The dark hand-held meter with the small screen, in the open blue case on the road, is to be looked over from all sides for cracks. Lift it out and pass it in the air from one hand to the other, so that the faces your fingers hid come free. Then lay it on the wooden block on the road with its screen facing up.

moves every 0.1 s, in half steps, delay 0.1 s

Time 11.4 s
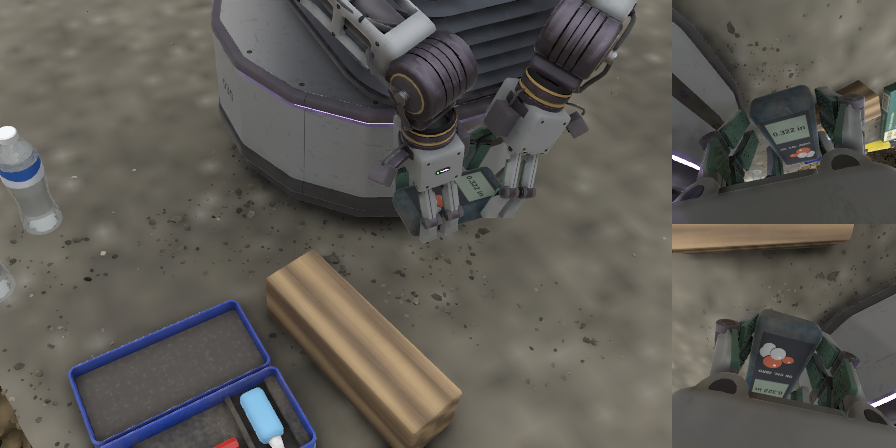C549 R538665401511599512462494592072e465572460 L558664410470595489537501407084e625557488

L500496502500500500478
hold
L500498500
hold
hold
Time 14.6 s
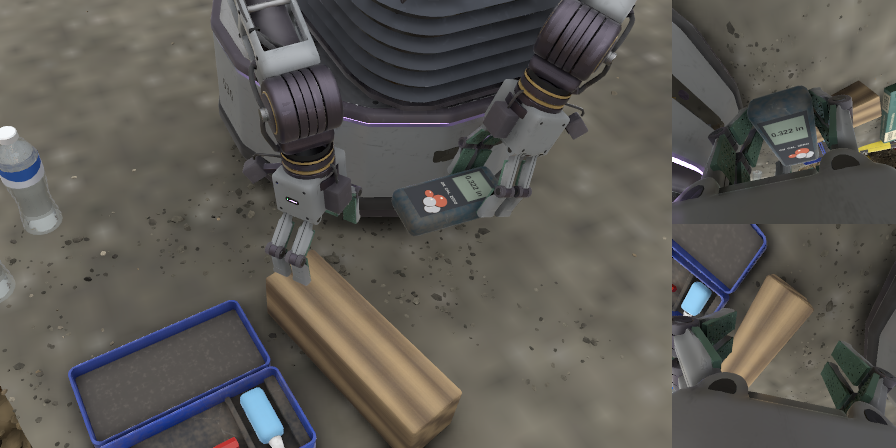C549 R503677390510599495554499584112e462571475 L558664410470595489537501407072e625557488

R482530504496534498500
R486528506498522500500
R492518502498512500500
R496508502
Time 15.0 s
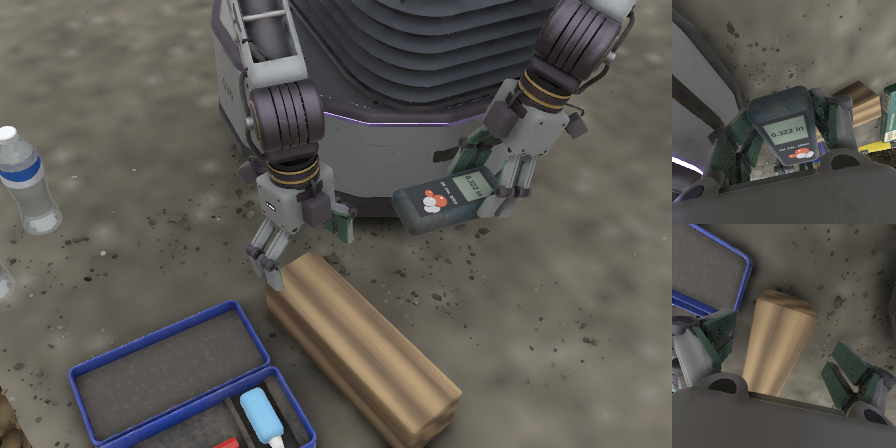C549 R498684391509599490574500567112e466571477 L558664410470595489537501407072e625557488

hold
hold
hold
R500512498
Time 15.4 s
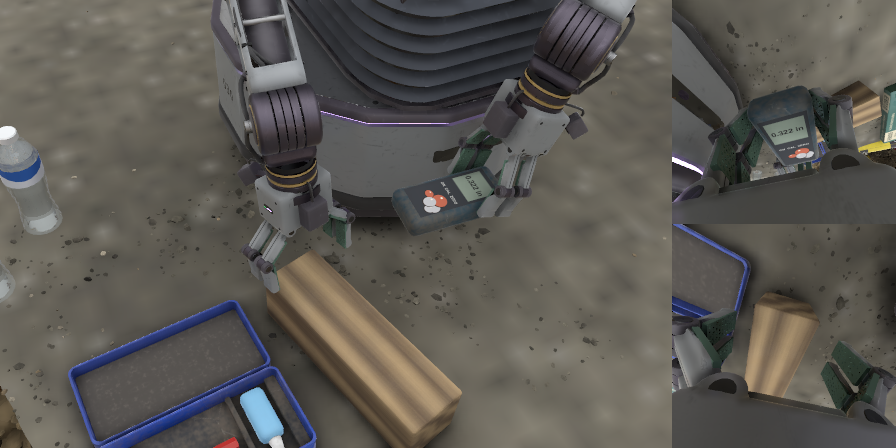C549 R498685391509599489576500566112e467571477 L558664410470595489537501407072e625557488

R500528496500498500495
R500540494
R500544496500500500493
R500540498
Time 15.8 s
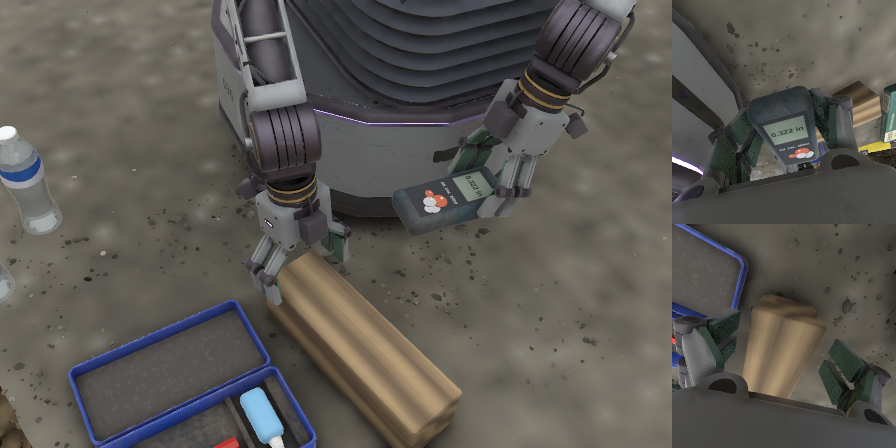C549 R498692390509599490575500566105e468572472 L558664410470595489537501407072e625557488

R500530500
R500520500
R500514500
R500506502
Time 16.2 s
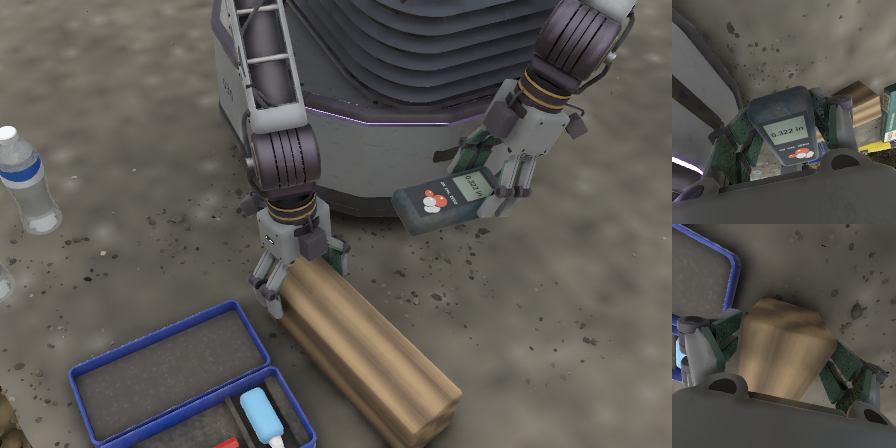C549 R498699390509599490575500566105e470572466 L558664410470595489537501407072e625557488

hold
hold
R500496500498500500474
hold
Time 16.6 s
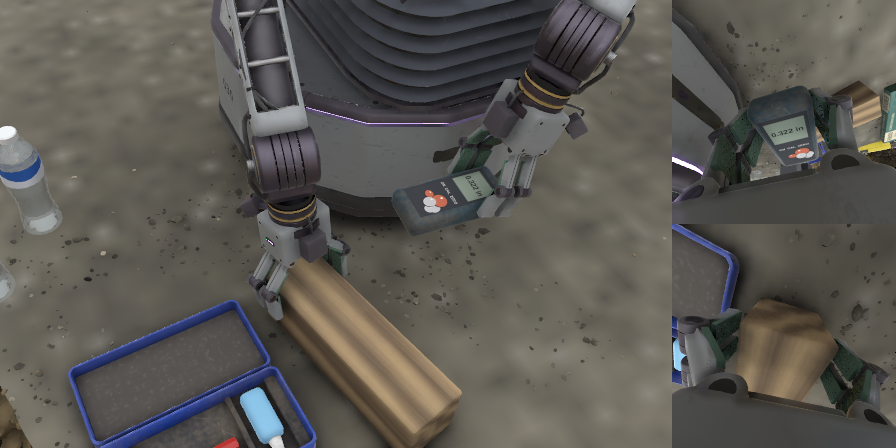C549 R498700390509599490575500566105e471572465 L558664410470595489537501407072e625557488

hold
hold
hold
hold
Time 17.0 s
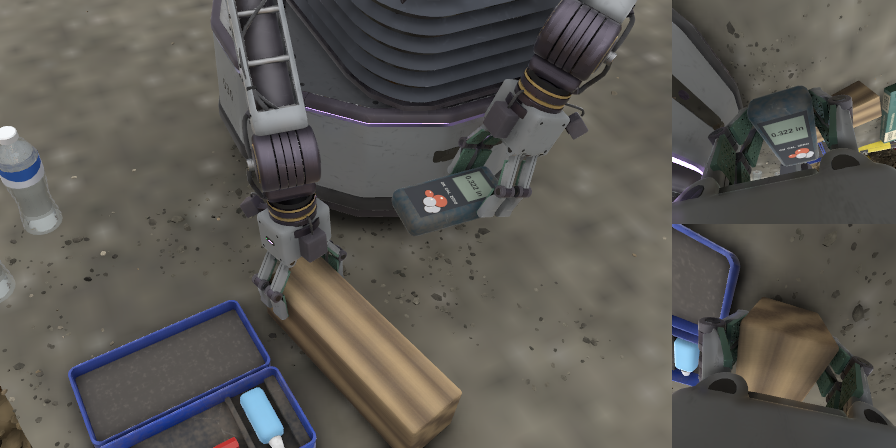C549 R498699390509599489575500566089e471572466 L558664410470595489537501407072e625557488

R500498500500500500500
R502498500500496500500
R506498500502490500500
R510498500502484502500
R512498502500478502500
R512498502500478500500
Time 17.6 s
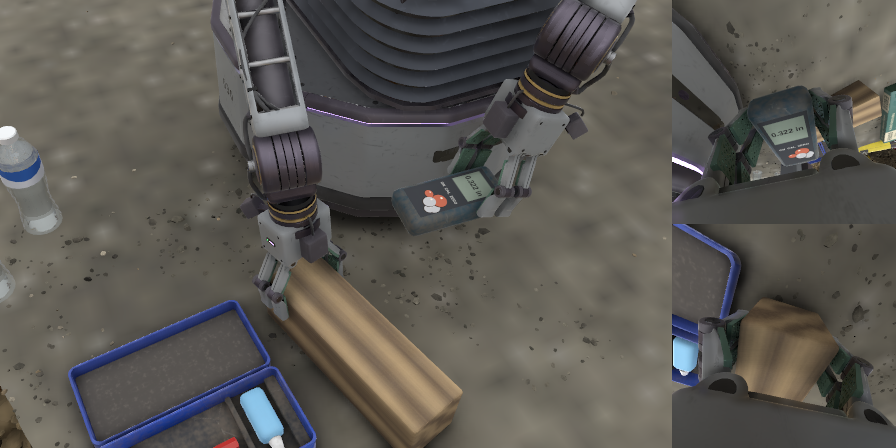C549 R498699390509599490574500568089e471572465 L558664410470595489537501407072e625557487

hold
R510496504
hold
R508496504500486500500
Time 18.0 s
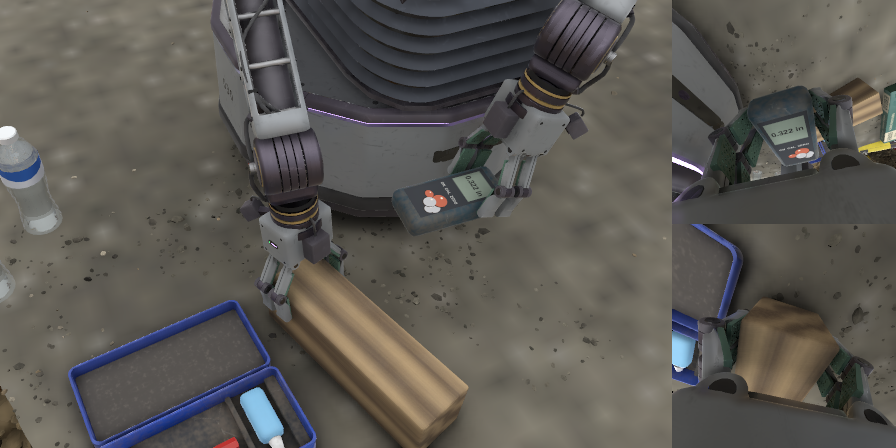C549 R498700390509599490571500571089e470572464 L558664410470595489537501407072e625557488

R512496504500482500500
R516496504500474500500
R522496505500462500500
R526496507500452502500
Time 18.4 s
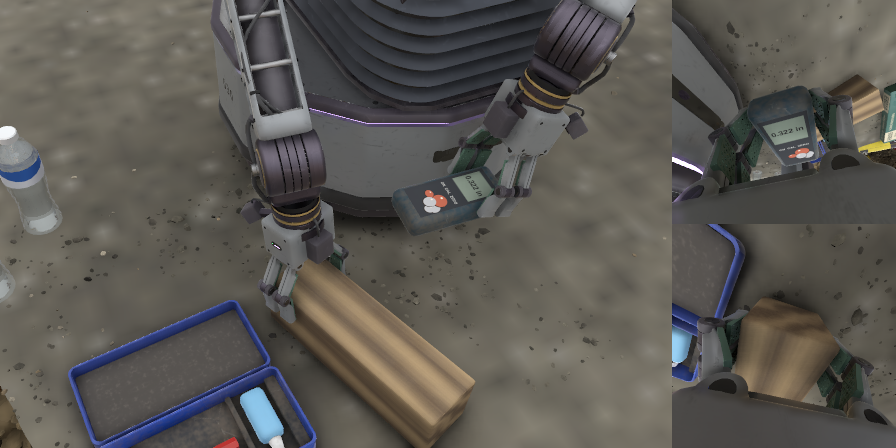C549 R499700390509599491566501575090e470572463 L558664410470595489537501407072e625557488

R528496509502450502500
R528496511502448502500
R528496513502446500500 L500498500
R526496511502448500500 L500504500498500502500
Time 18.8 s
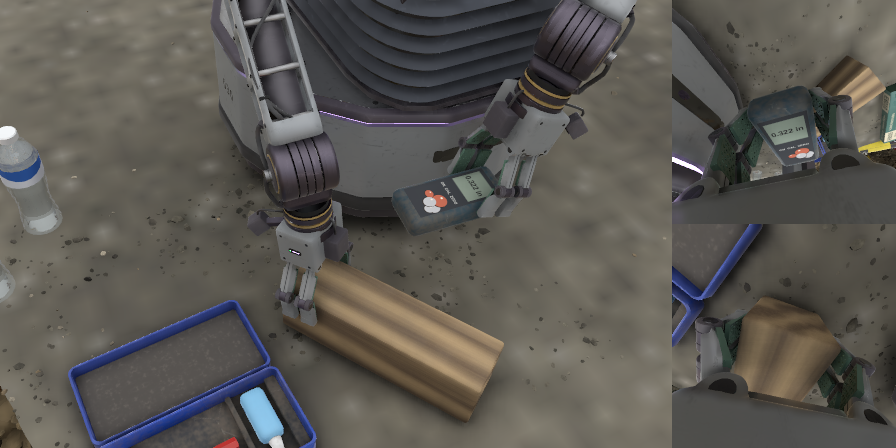C549 R504700390510599494542501591091e469572460 L558664410470595489537501407072e625557488

R522496509502452500500 L498508500
R524496509502450500500e506498484 L500512500
R524494509500450500500 L500512500498498500500
R522494509500452500500 L500514500
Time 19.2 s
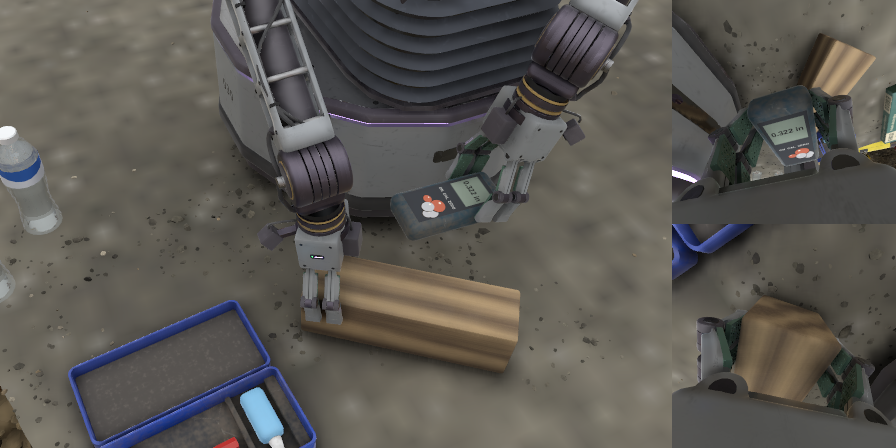C549 R508700391512599498513500599090e469572456 L557667410469594488537501407072e623558487

R522494509502452498500 L498514500e492500494
R522494509500452498500 L498514500498498502500e492500494
R522494507500454498500 L500512500
R520494507500454498500 L500512500
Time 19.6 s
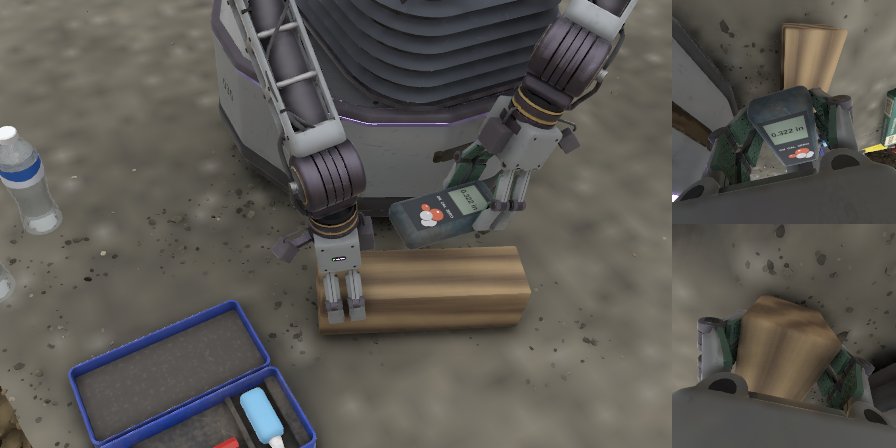C549 R513700391512599502486500599090e470571452 L557671410469594487539500408072e621558486

R518494506500458498500 L500510500498500500500
R514494506498466498500 L500506500
R512494506498470498500
R508494508500474498500 L500496500498500502500
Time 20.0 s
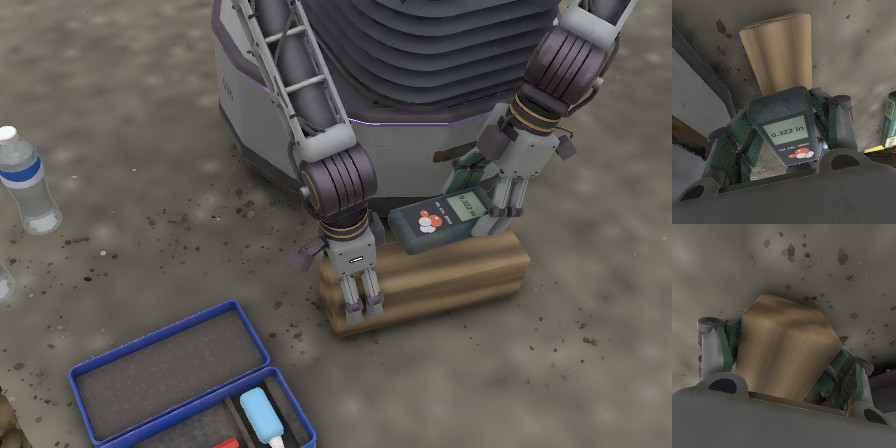C549 R516700392513599505465500594090e471571449 L557673410470594486539499408072e619559486

hold
R502496506
hold
hold
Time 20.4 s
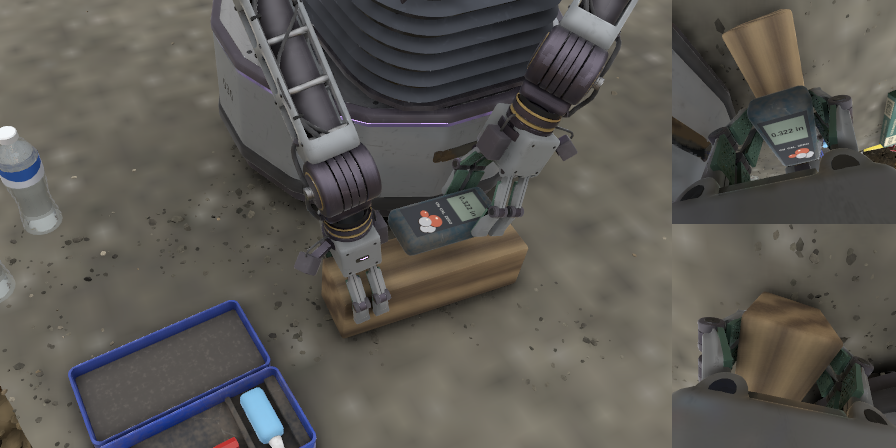C549 R517699392513599506459500591089e472571448 L557673410469594486539499408072e619559486

L502512500
L504526500500502500500
L506538500500504500500
L506542500498504500500
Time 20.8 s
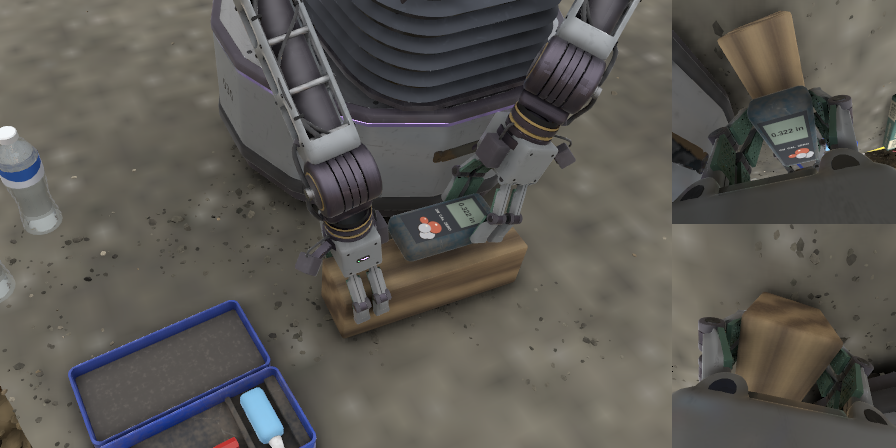C549 R517699392513599506459500591089e472570448 L558678410469594486538499408072e616560485

L504536502
L502524500
L500514498
L500508502
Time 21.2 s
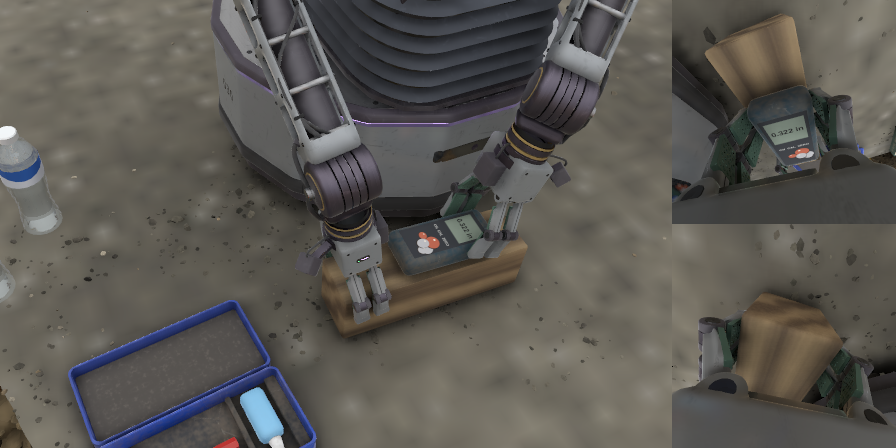C549 R517699392513599506459500591089e472570448 L558685409469594486537498407072e608561483

L500502502
hold
hold
L500498502500500500514
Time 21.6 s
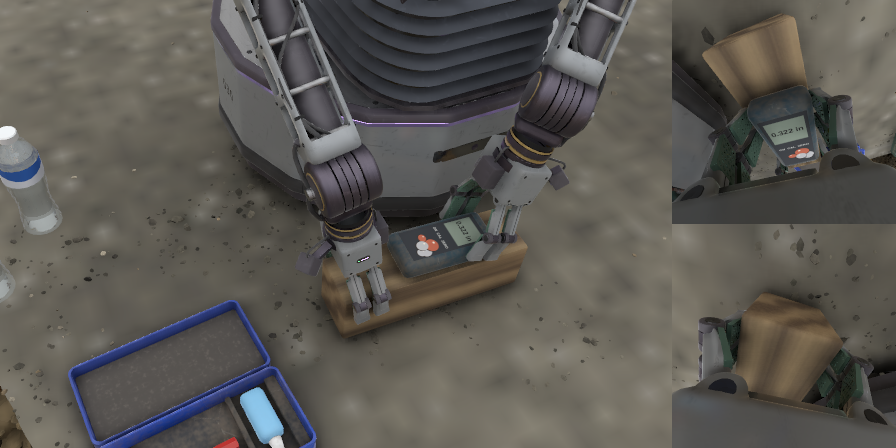C549 R517699392513599506459500591089e472570448 L558686409469594486537498407072e606561482

hold
hold
hold
L500492500500500500510
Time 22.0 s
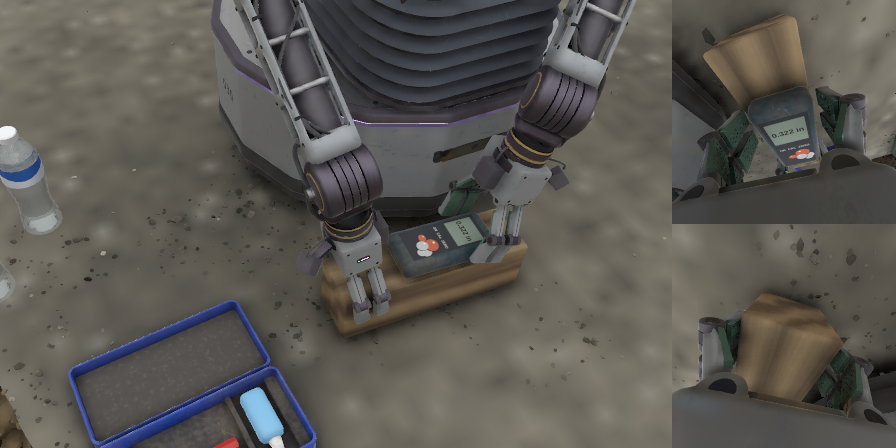C549 R517699392513599506459500591089e472570448 L558687410469594486537499407086e606561482

L506478502
L512460504
L516444508
L516432508
